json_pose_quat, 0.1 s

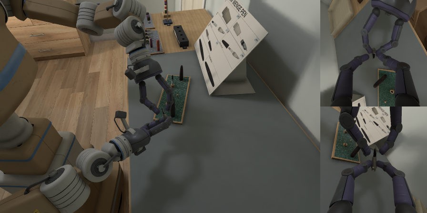R 578 -29 113, 66 72 -20, 65 -42 64, 7, tips 0 -11 146, 0 13 146. L 568 -7 142, 38 -55 -75, -85 11 -51, 21, tips 0 19 146, 0 -18 146. Base. Camera 601 -396 560, -7 69 -72, 100 5 -5
{"right": {"position": [0.578, -0.029, 0.113], "rotation": [0.038, -0.557, -0.538, -0.631], "gripper": 0.007, "thumb": [0.000, -0.011, 0.146], "index": [0.000, 0.013, 0.146]}, "left": {"position": [0.568, -0.007, 0.142], "rotation": [0.016, 0.564, -0.745, 0.355], "gripper": 0.021, "thumb": [0.000, 0.019, 0.146], "index": [0.000, -0.018, 0.146]}, "base": [0.000, 0.000, 0.000]}

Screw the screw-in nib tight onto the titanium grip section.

{"right": {"gripper": 0.000, "thumb": [0.000, 0.009, 0.136], "index": [0.000, -0.017, 0.129]}, "left": {"rotation": [0.016, 0.564, -0.746, 0.355], "gripper": 0.015, "thumb": [0.000, 0.015, 0.146], "index": [0.000, -0.013, 0.146]}}
